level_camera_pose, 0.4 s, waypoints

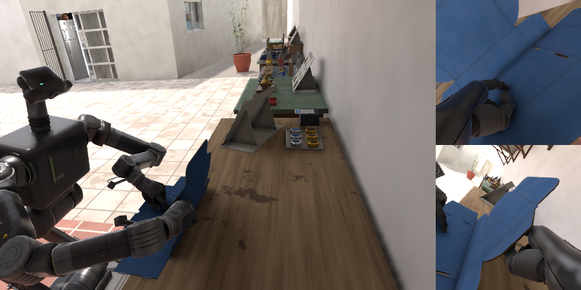R -144 558 659, 13 88 46, 42 -47 78, 0, tips 33 78 94, 29 111 121, 6 40 64, -10 37 58, -22 37 55. L -285 672 885, 19 98 -10, -89 22 39, 0, tips 33 -78 94, 30 -115 119, 5 -40 64, -10 -38 59, -22 -38 54. Base. Camera 664, -3 42 91, 100 8 0
R464640415513588546542453578000t500500500i500500500m500500500r500500500l500500500 L429668471519598490411522539000t500500500i500500500m500500500r500500500l500500500 B500500500

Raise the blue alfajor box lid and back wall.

R454644417496593536527467590000t500500501i501500500m500500501 L427671472514599493410515542000t499499500i498534508r500501501l500501500
